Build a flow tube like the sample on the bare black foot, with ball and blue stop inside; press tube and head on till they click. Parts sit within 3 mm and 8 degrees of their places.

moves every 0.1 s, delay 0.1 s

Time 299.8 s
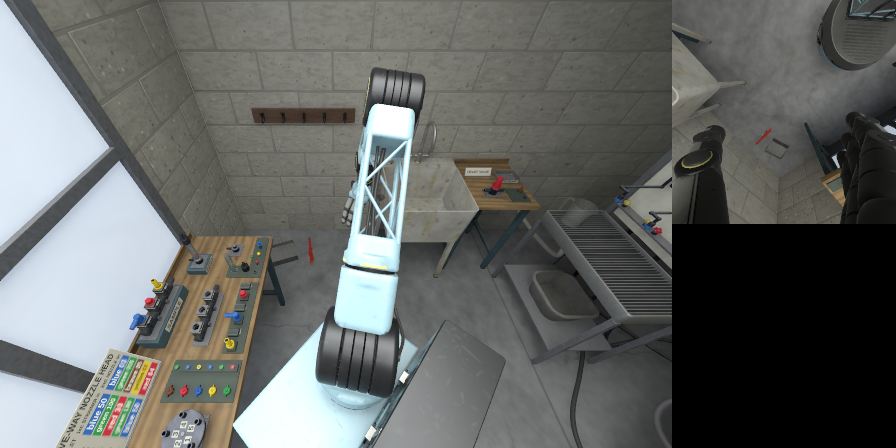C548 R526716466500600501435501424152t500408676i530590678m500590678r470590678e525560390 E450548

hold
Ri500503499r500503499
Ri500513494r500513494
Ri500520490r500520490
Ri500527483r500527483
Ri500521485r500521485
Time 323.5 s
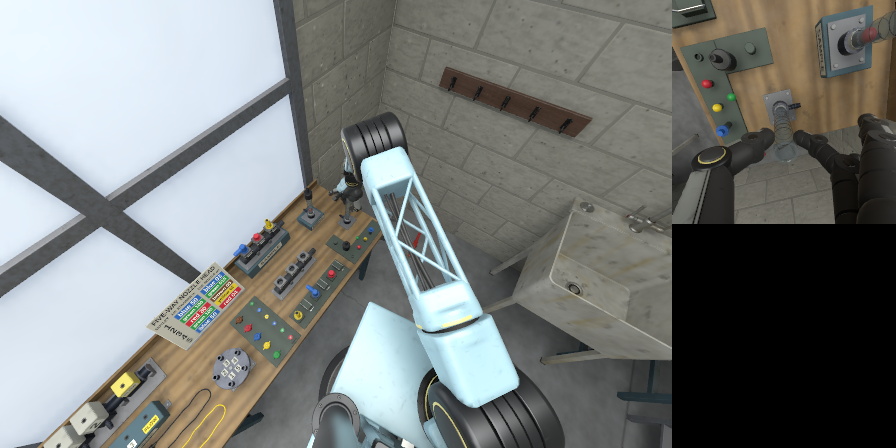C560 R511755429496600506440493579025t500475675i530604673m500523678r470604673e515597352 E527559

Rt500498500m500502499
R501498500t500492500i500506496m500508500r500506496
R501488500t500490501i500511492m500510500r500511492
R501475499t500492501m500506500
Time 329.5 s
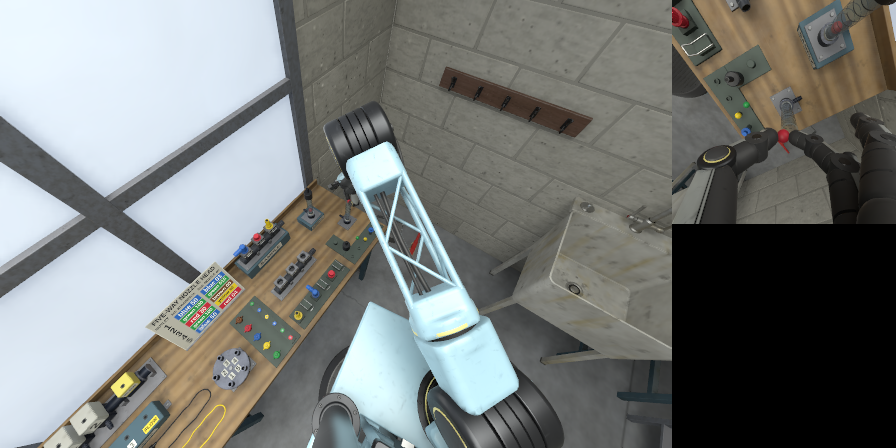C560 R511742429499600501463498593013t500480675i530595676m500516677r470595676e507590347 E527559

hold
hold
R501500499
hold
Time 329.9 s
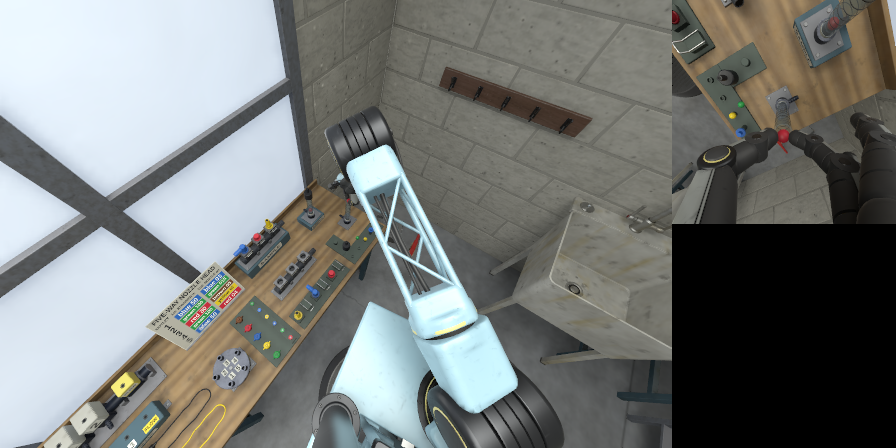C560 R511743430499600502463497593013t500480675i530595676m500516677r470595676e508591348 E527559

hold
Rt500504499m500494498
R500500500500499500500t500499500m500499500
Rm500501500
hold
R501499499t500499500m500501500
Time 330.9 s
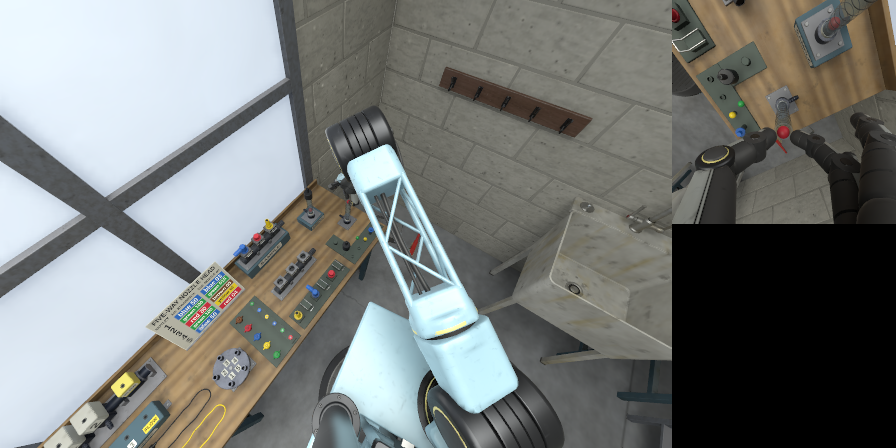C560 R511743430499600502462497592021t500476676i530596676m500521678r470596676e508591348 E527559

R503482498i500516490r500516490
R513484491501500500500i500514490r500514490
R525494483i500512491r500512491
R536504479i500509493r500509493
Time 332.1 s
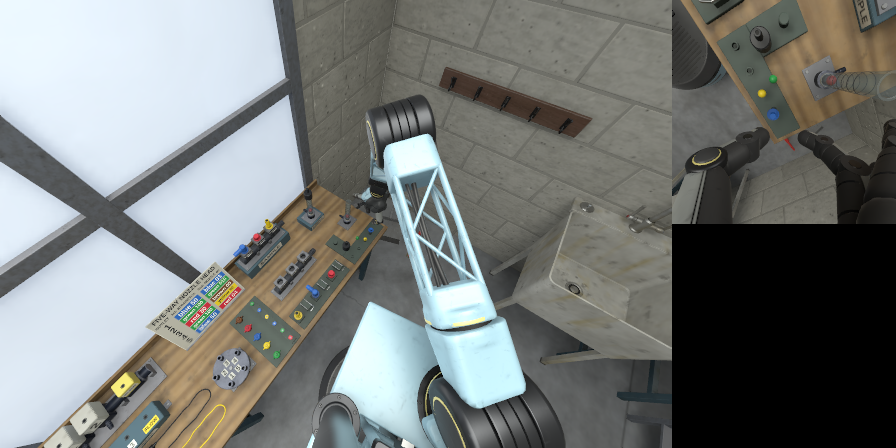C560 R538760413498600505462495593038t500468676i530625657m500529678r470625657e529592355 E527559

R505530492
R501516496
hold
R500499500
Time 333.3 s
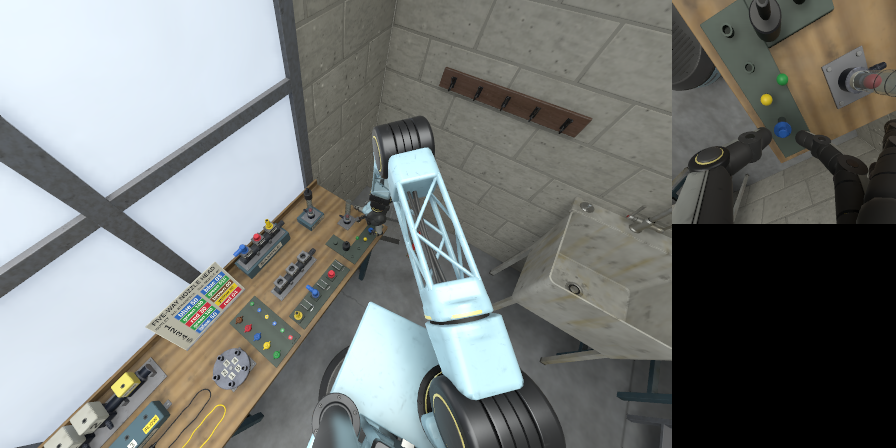C560 R540776411498600505463494593029t500472676i530625657m500525678r470625657e531603358 E527559

Rt500504500m500496500
R500502499t500504500m500496500
Rt500504500m500496500
Rt500504500m500496500
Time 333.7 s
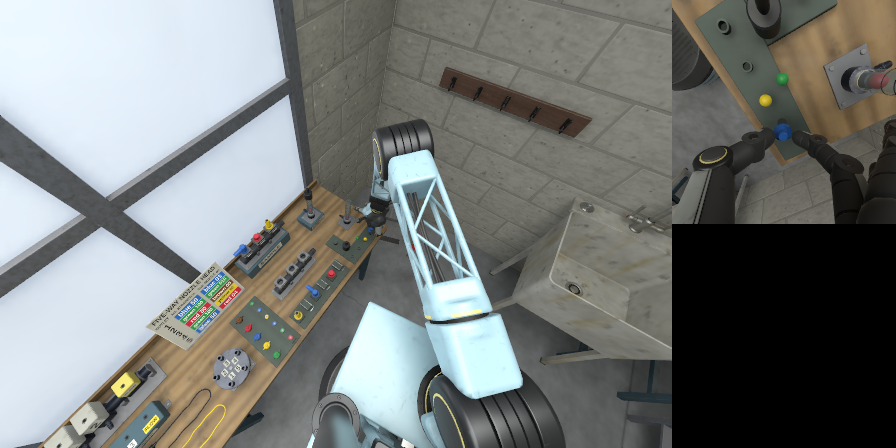C560 R540777411498600505463494593020t500477675i530625657m500520678r470625657e532604358 E527559

Rt500504500m500496500
Rt500504500m500496500
Rt500504500m500496500
Rt500504500m500496500
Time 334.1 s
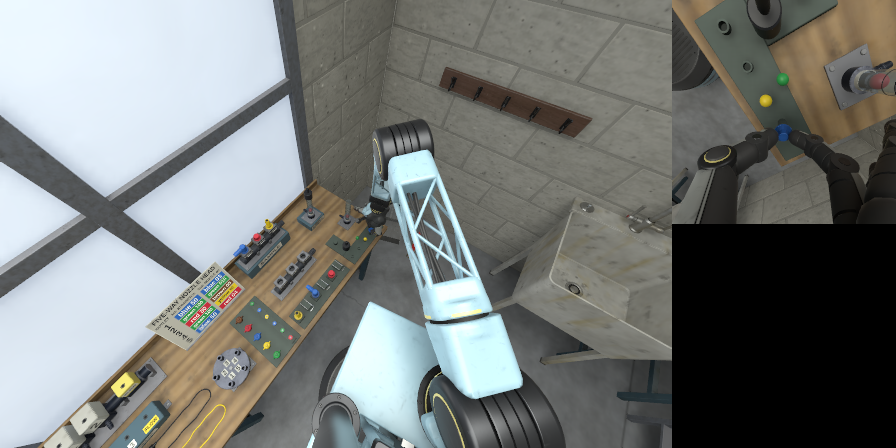C560 R540777411498600505463494593011t500481675i530625657m500516678r470625657e532604358 E527559

Rt500499500m500499500
R500498500t500502499i500498502m500495498r500498502
R500488500t500506497i500493506m500489495r500493506
R500476500t500509496i500493506m500486494r500493506e495478494
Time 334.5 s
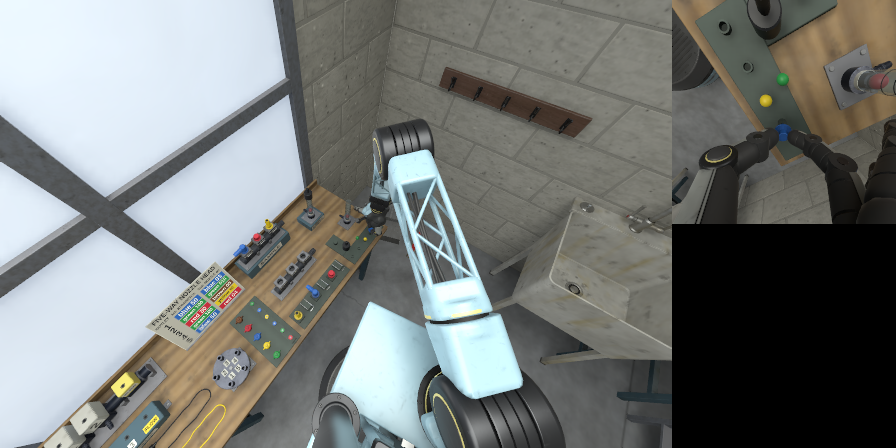C560 R540776410498600505462494593009t500482675i530623659m500514678r470623659e532603358 E527559

R499461501i500492506r500492506e493467491
R496452503i500492506r500492506e491461488
R491447508i500492506r500492506e489460486
R486449510500500501500i500492505r500492505e484464484
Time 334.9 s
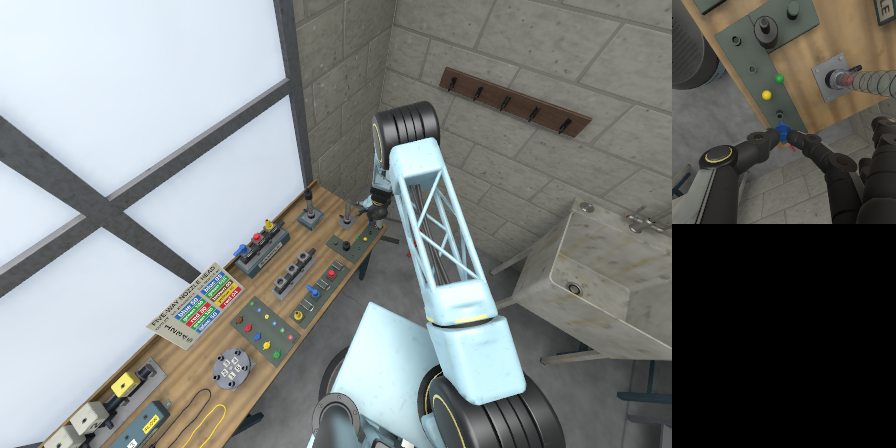C560 R538758412498600506463494592008t500483675i530613667m500514677r470613667e529588354 E527559

R481452515i500492505r500492505e480470484
R476456518i500492505r500492505
R470460522i500492505r500492505
R466465523i500492504r500492504
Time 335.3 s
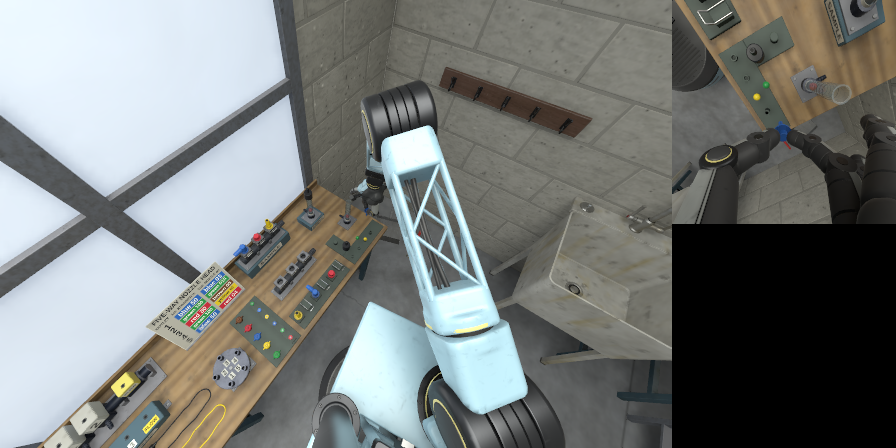C560 R529739419497600506463493593008t500483675i530603673m500514677r470603673e520577347 E527559

R462471524
R462479522500500501500
R468493517i500496501r500496501
R479503512
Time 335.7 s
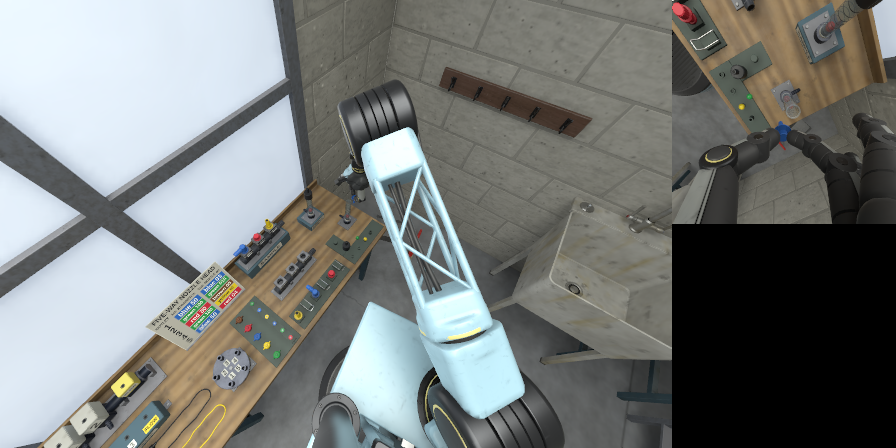C560 R514730428496600506463493593008t500483675i530596675m500514677r470596675e512578344 E527559

R490506506500500500500
hold
R500500499
hold
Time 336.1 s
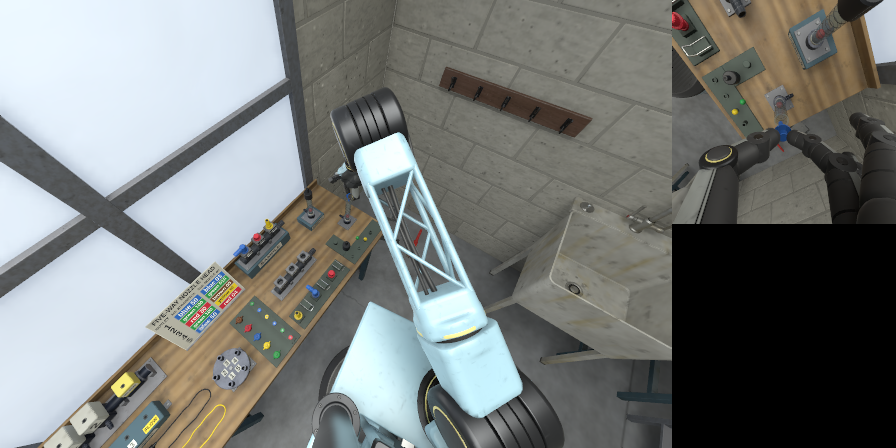C560 R511732429496600506463493593008t500483675i530594676m500514677r470594676e510580345 E527559

R500501500
R500506500502500501500
R500512499503500502500
R501517498503500502500e502506503
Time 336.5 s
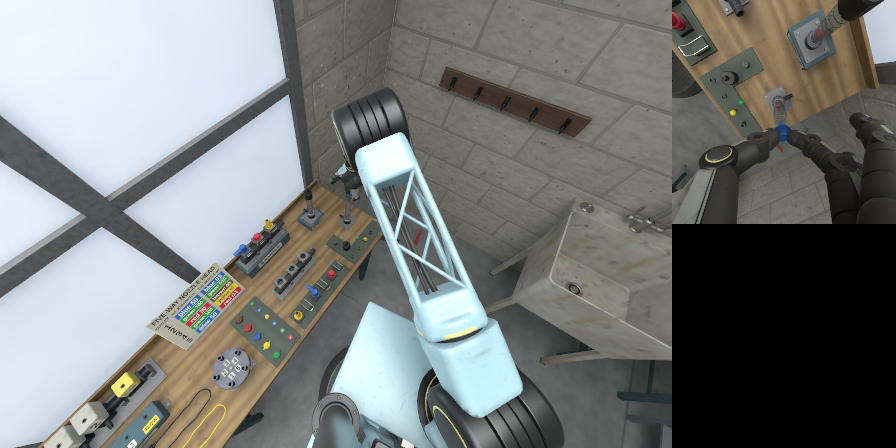C560 R511734429495600508463491592008t500483675i530594676m500514677r470594676e512581346 E527559

R500518499503500501500e500509504
R500516499
R500512499
R501510499
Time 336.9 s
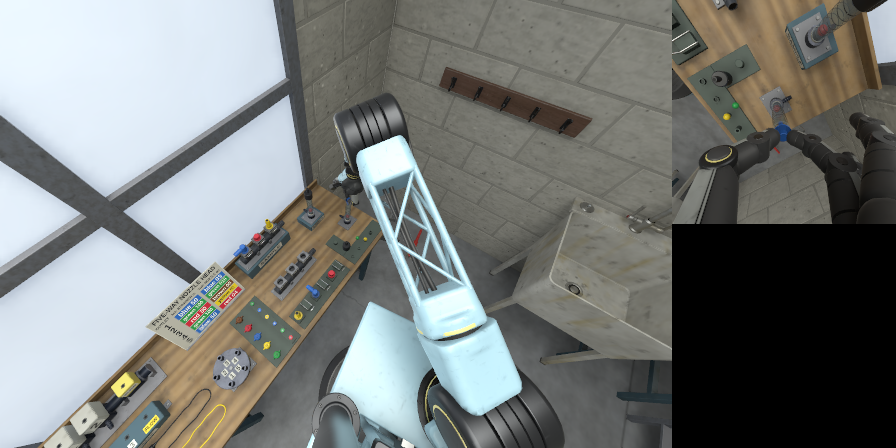C560 R511741429494599510463488592008t500483675i530594676m500514677r470594676e512585347 E527559

R500508500
R500505500
hold
hold
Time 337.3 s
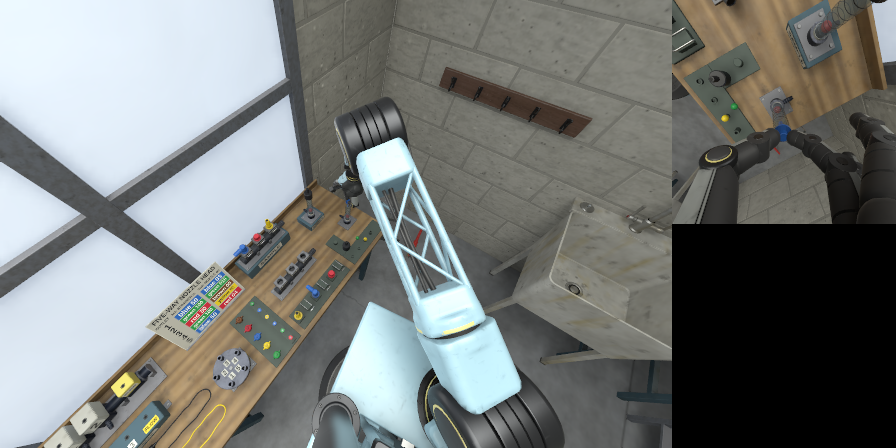C560 R511744429494599510463488592008t500483675i530594676m500514677r470594676e512586348 E527559

hold
R500500500500501500500t500506498m500490496
Rt500502500m500497499
R500499500500501500500t500499500m500501500
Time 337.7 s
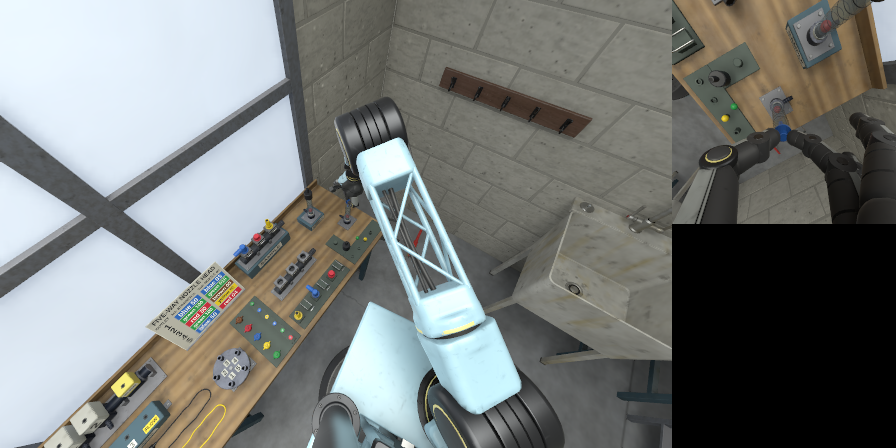C560 R511744429494599510464488592008t500483675i530594676m500514678r470594676e512586348 E527559

hold
Rt500499500m500501500
Rt500499500
Rt500496500i500504498m500504500r500504498
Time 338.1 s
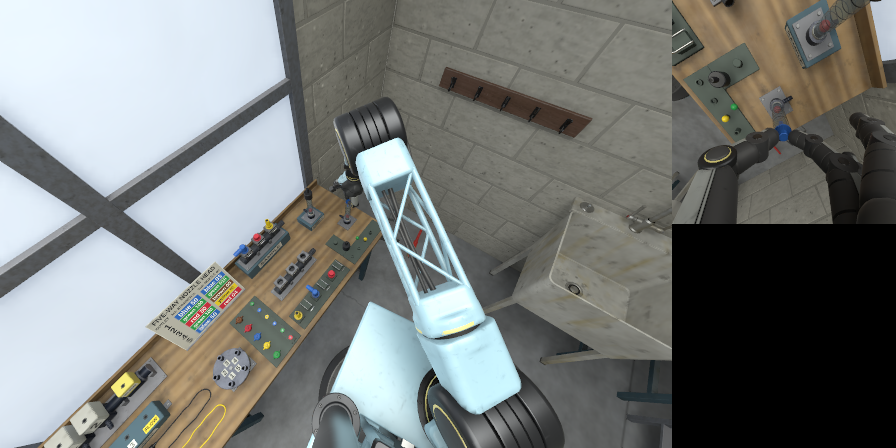C560 R511743429494599510464488593012t500481675i530594676m500516678r470594676e512586348 E527559

R500498499t500492500i500512494m500508500r500512494
R500490499t500489500i500516491m500511500r500516491
R498484497t500490501i500520488m500510500r500520488
R491489487t500494501
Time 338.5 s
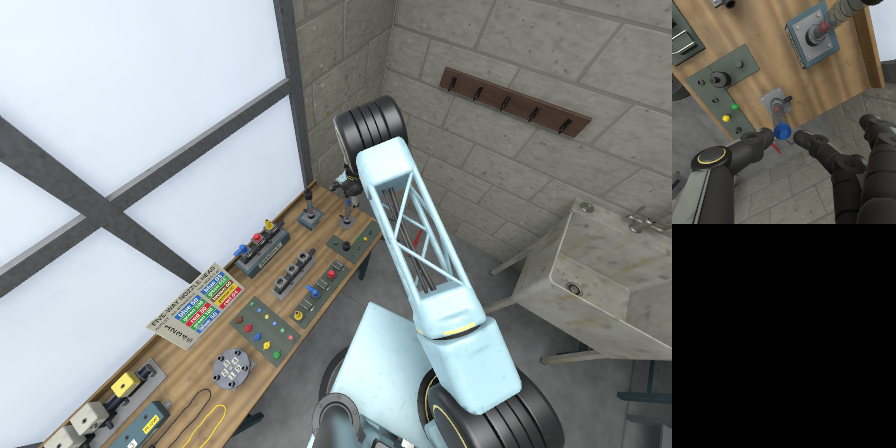C560 R511740429494599511464488593031t500472675i530610667m500526678r470610667e511583346 E527559

R483503474499500499500i500510493r500510493
R479517467498499499500i500508494r500508494
R481525463498499499500t500499500i500507495r500507495
R489526459498500499500
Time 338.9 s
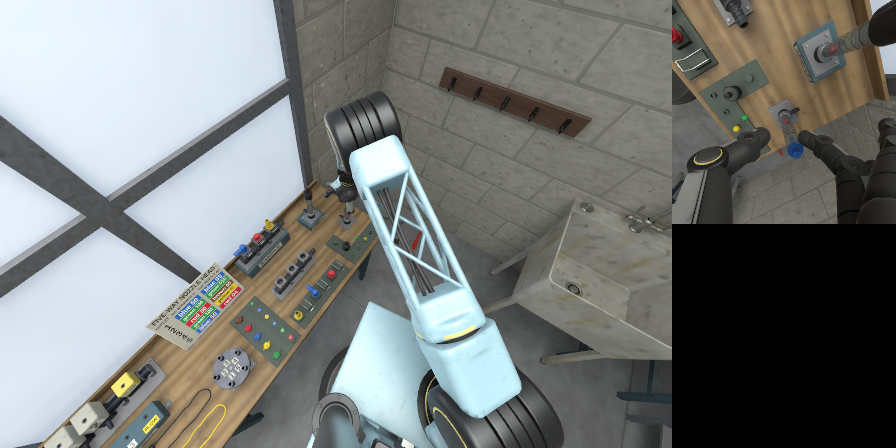C560 R504745417495599509463490593037t500469676i530623658m500529678r470623658e507582344 E527559

R495522457498500499500e488502495
R502522457498500499500e494502498
R509527460498499498500i500501499r500501499e502506503
R513532467e509513509
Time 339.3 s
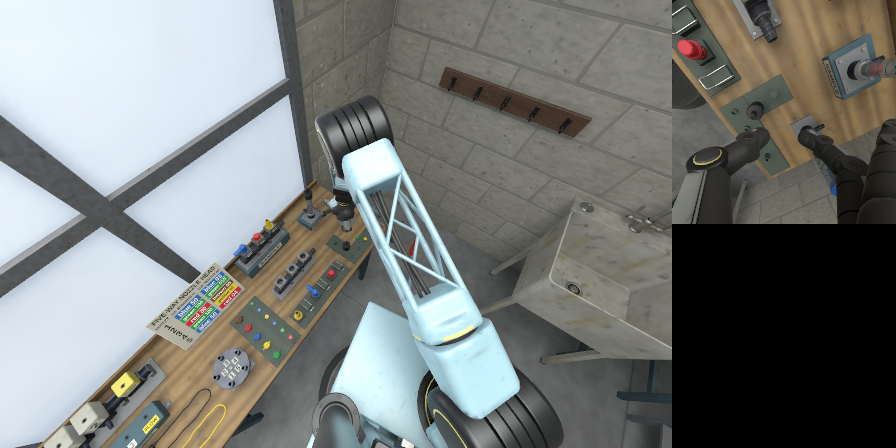C559 R504755400497600507463493593037t500469676i530623658m500529678r470623658e505583344 E527559

R514534473498500499500
R512530480i500502498r500502498
R508524487
R505514493
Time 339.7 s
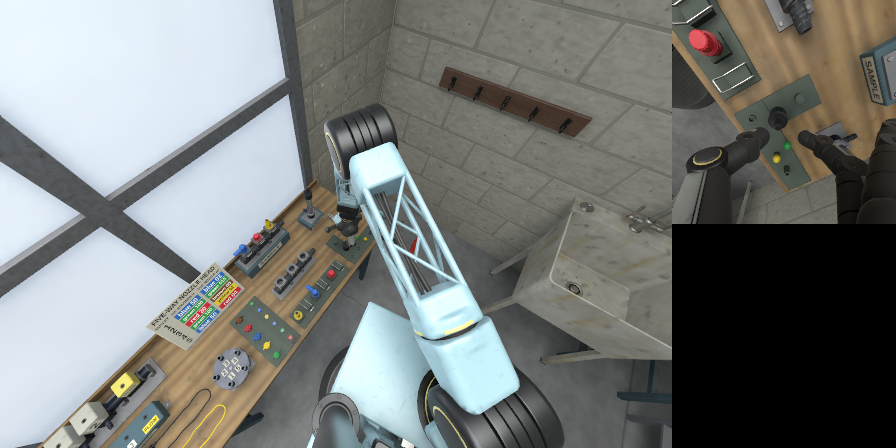C560 R508767391498600505463495593038t500469676i530623659m500529678r470623659e508590348 E527559

hold
hold
hold
R501508501t500502500i500502498m500499500r500502498
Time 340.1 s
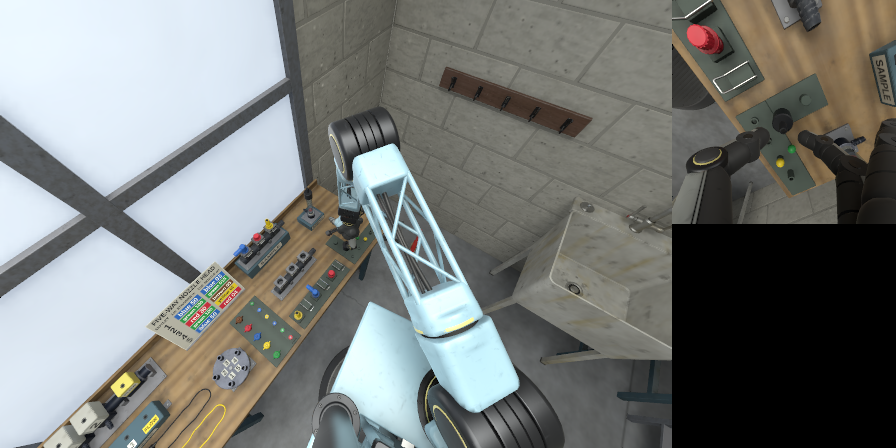C560 R508768390498600505463495593038t500469676i530623659m500529678r470623659e509591348 E527559

R501517501t500505500m500495500
R501520500t500505500
R501517500t500505500m500495500
R501511500t500505500m500495500
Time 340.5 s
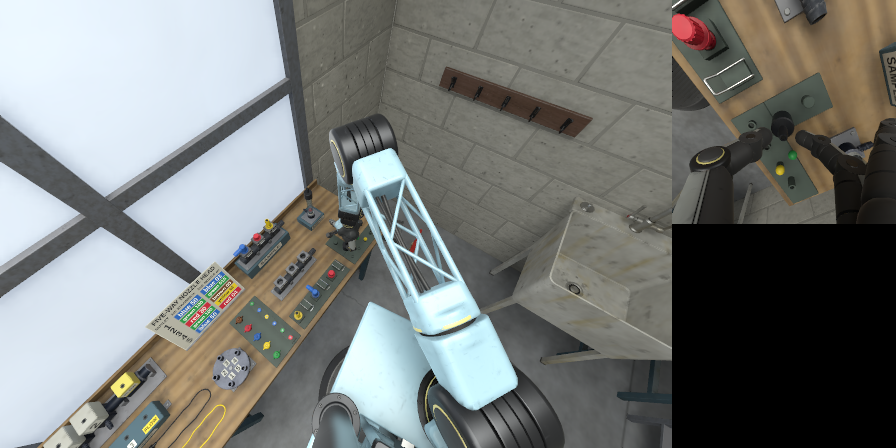C560 R509775390498600505463495593028t500473676i530622660m500525678r470622660e509597350 E527559

R500506500t500505500m500495500
Rt500505500m500495500
Rt500505500m500495500
Rt500505500m500495500
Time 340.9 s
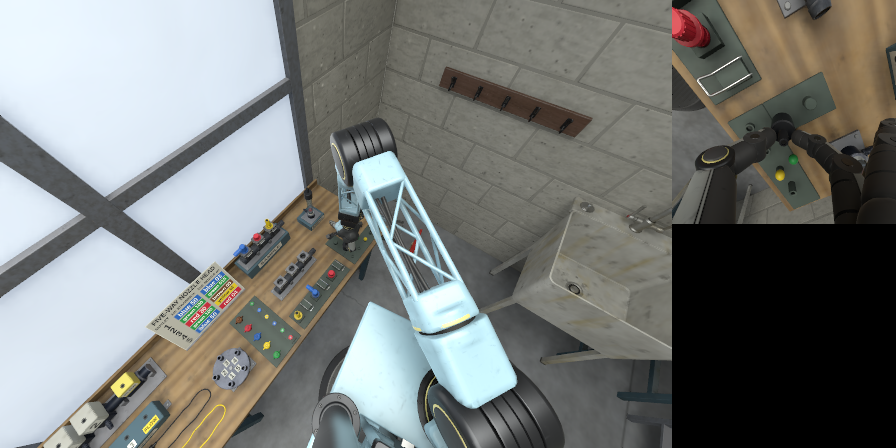C560 R509777391498600505463495593017t500479676i530622660m500519678r470622660e510599351 E527559

Rt500505500m500495500
Rt500505500m500495500
Rt500501500m500499500
Rt500513494i500501499m500479490r500501499
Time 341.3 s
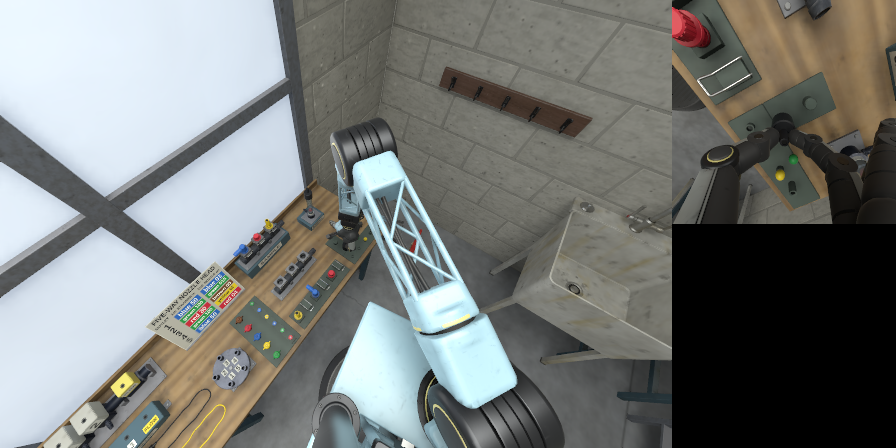C560 R508777391498600505463495593010t500482676i530622660m500516679r470622660e510599351 E527559

Rt500526486i500497502m500461476r500497502
R500498500t500535479i500494505m500450464r500494505
R500489500i500493506r500493506
R500477500i500495504r500495504
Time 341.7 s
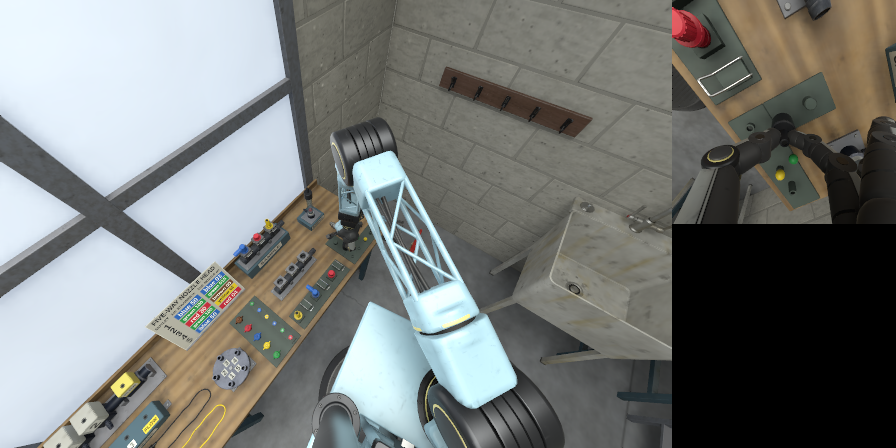C560 R508776390498600505463495593006t500485675i530614666m500514677r470614666e510597350 E527559

R500463502i500495503m500450465r500495503
R499455502i500496503r500496503
R498450507
R497450511e490463481
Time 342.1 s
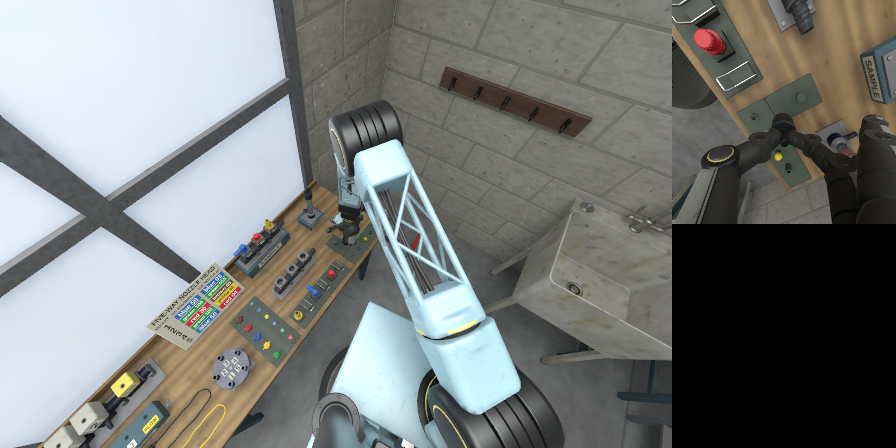C560 R508759392498600505463494593006t500485675i530607671m500514677r470607671e509583345 E527559

R496453520e489470482
R497457527e490479485
R499461533e493486490
R502463537500500500500e498490494
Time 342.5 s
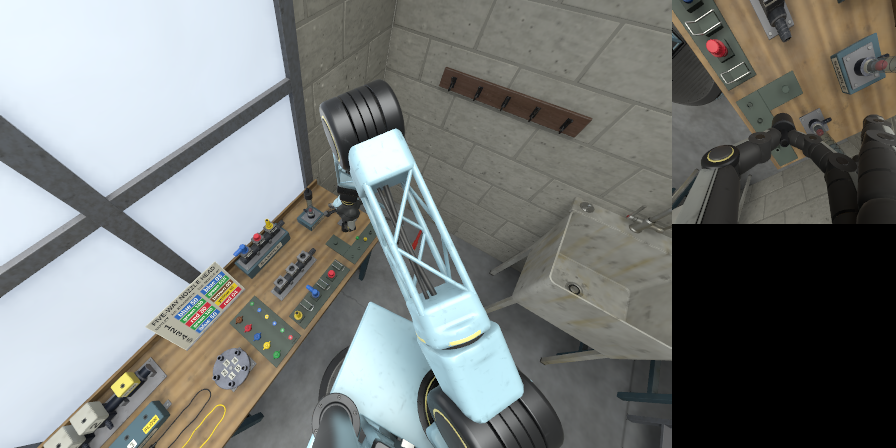C560 R507740402498600505463494593006t500485675i530609670m500514677r470609670e506572339 E527559

R505466539e501494498
R507468541e504498501
R508474543e506505505
R508484542500500501500e507513509
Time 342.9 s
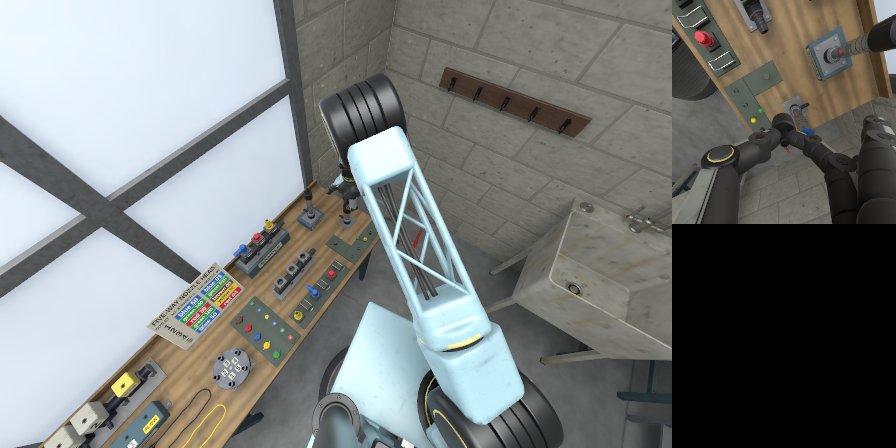C560 R509728418498600505463495593006t500485675i530609670m500514677r470609670e507572339 E527559

R507497534
R505507524
R503508511
R501504504
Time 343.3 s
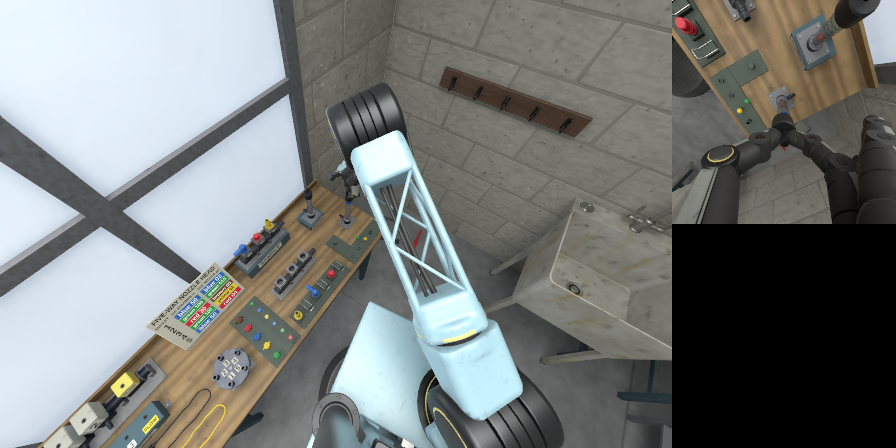C560 R511728429497600504463495593006t500485675i530609670m500514677r470609670e509578343 E527559

hold
hold
R500505499501500500500
R499510498
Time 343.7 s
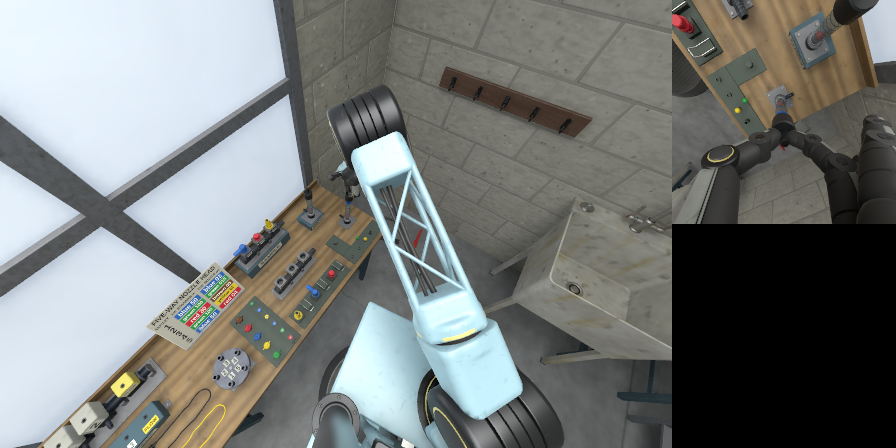C560 R511729429497600505463494593006t500485675i530609670m500514677r470609670e509579344 E527559

R499514498
R500514499
R500514500
R500512500
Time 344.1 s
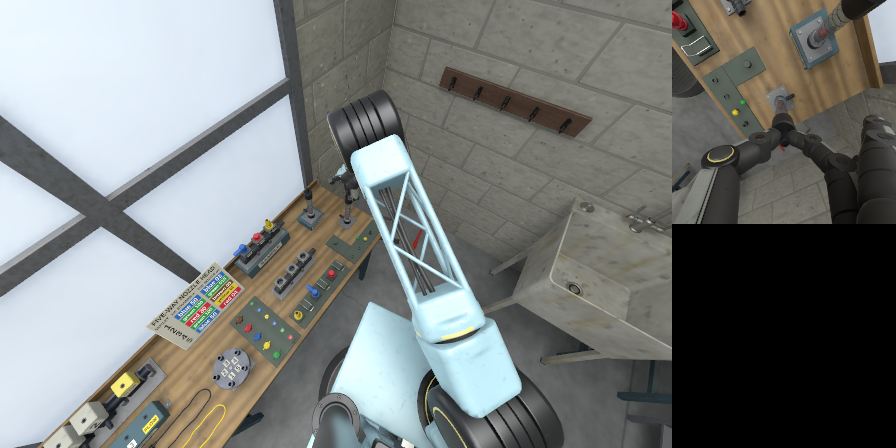C560 R511735429497600505463494593006t500485675i530609670m500514677r470609670e509582345 E527559

R500511500
R501512499
R501514500
R500516500
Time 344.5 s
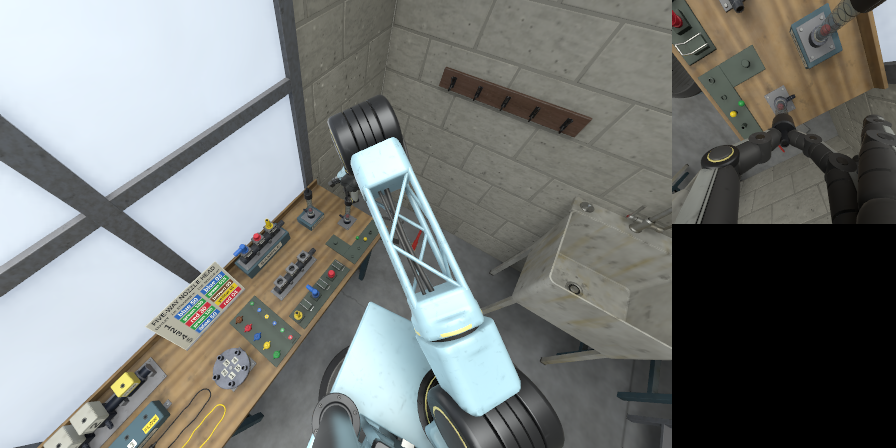C559 R511738429497600506463494593006t500485674i530609670m500514677r470609670e509585347 E527559

R500516500
R500518500
hold
hold
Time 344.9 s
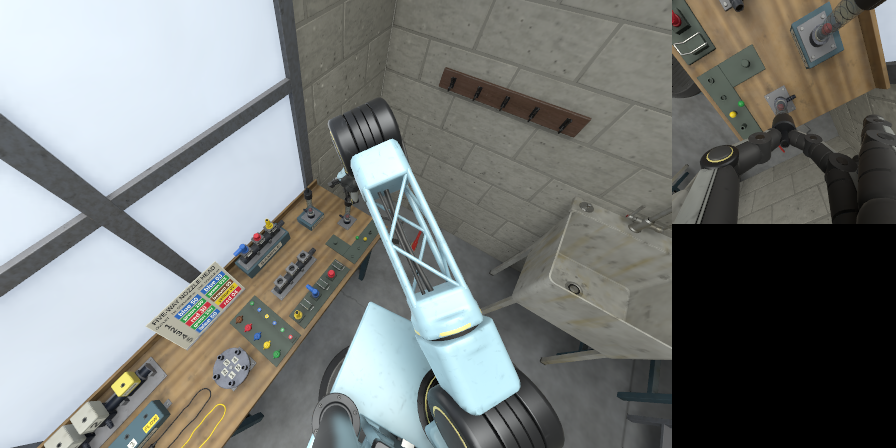C559 R511739430497600505463494593006t500485674i530609670m500514677r470609670e509586348 E527559

R500513500501500500500
R500508500
R500503499
R500500499
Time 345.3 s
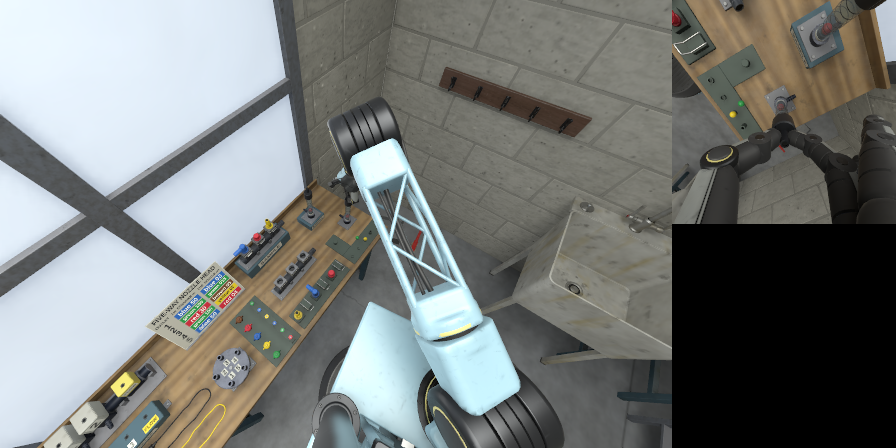C560 R511738429497600505463494593006t500485674i530609670m500514677r470609670e509585347 E527559

R501498500
hold
R501498500
hold
R500498499
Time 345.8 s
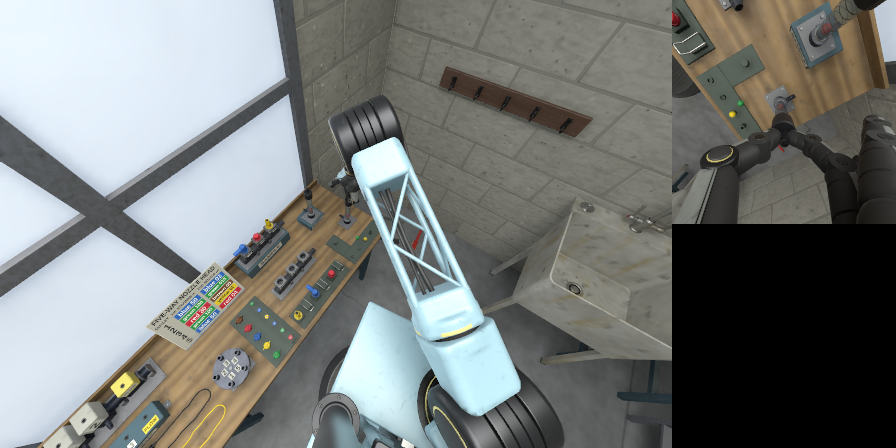C560 R511738429497600506463493593006t500485674i530609670m500513677r470609670e509585346 E527559

hold
Rt500526487i500499500m500461477r500499500
R500499500500499500500t500509496i500499500m500485494r500499500
R501500500t500499500i500501500m500499500r500501500
R501500499m500501500
hold
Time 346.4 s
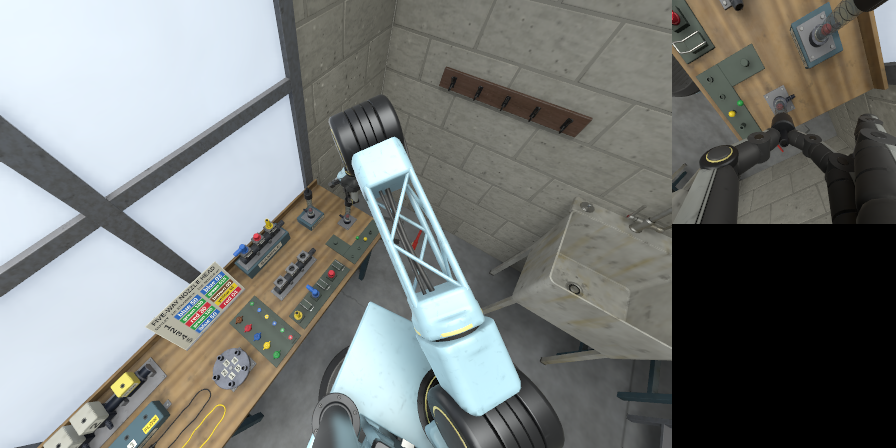C560 R511738429497600506462493592009t500482675i530605672m500515677r470605672e510584346 E527559

Rt500500499m500500499
Rt500498499i500500501m500501499r500500501
Rt500492500i500506496m500507500r500506496
R500499500t500487501i500510492m500513500r500510492
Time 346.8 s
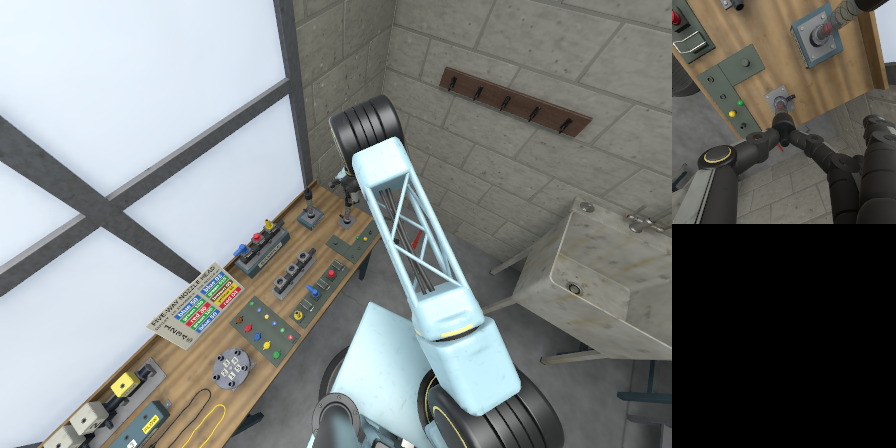C560 R511738429497600506462493592013t500481674i530609670m500517677r470609670e510584346 E527559

R500492500t500486502i500511492m500515501r500511492
R500483499t500486501m500513501e495489494
R501475492e497478490
R502471484i500505496r500505496e498470486
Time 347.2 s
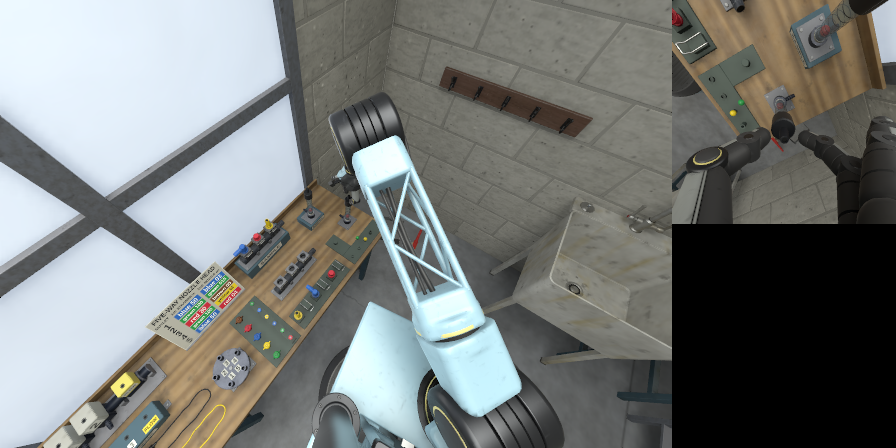C560 R511734429497600506462493592044t500466676i530617664m500533678r470617664e508580344 E527559

R504470478i500505496r500505496
R505472476500501500500i500505496r500505496
R504478478i500505496r500505496
R503485483
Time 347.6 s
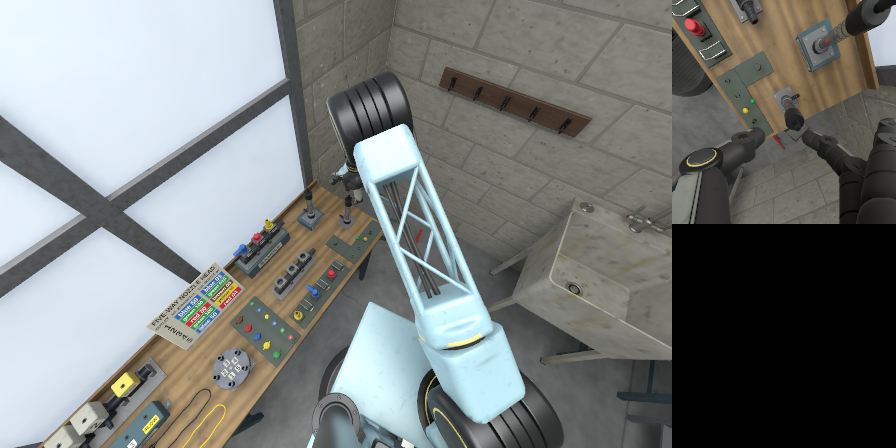C560 R513722420497600507463492593049t500462676i530622659m500535678r470622659e509566337 E527559

R502492491
Ri500502498r500502498
hold
hold
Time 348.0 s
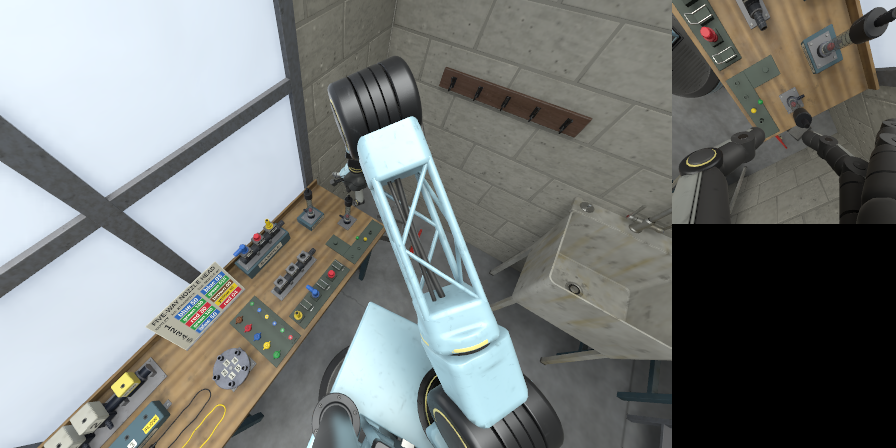C560 R513720416497600507463493593050t500462676i530623659m500535678r470623659e510564336 E527559

hold
hold
hold
hold
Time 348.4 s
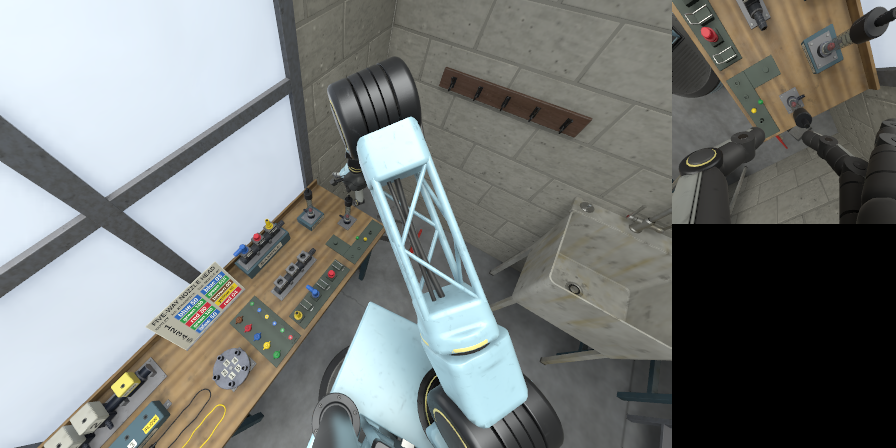C560 R513720416497600506463493593050t500462676i530623659m500535678r470623659e509564336 E527559

hold
hold
hold
hold
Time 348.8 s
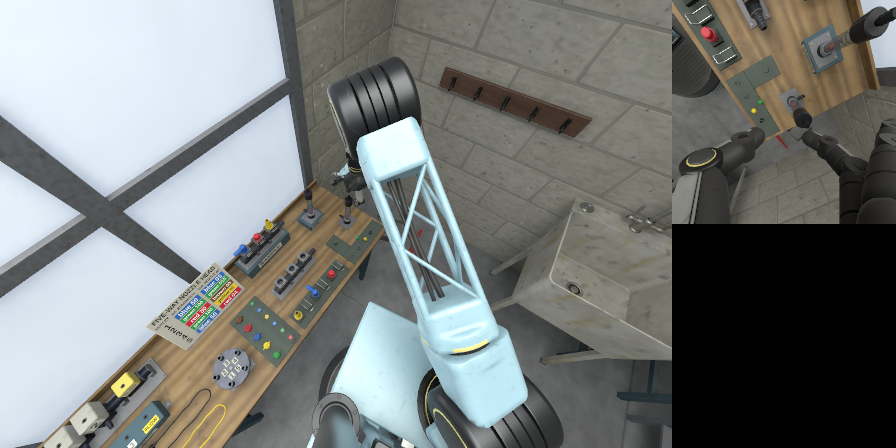C560 R513720417497600506463493593050t500462676i530623659m500535678r470623659e509564336 E527559

done
